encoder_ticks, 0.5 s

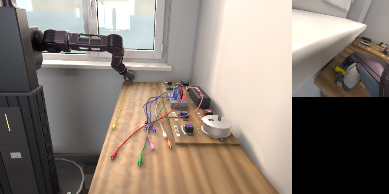R joints 46 93 -81 99 30 -47 137, 397 -559 13, 43 5 -90, 12 -99 0, 0, tips 14 30 89, 16 48 91, 6 37 54, -8 33 50, -18 33 45. Torso joints 614. Base. Camera -982 -533 420, 93 -11 -36, -10 -99 3
2576,3104,1127,3176,2386,1512,3603,0,14,30,89,16,48,91,6,37,54,-8,33,50,-18,33,45,614,0,0,2048

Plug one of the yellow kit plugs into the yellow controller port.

2563,3210,1174,3171,2516,1458,3256,0,19,54,72,21,25,71,6,37,53,-8,34,47,-18,34,43,614,0,0,2048
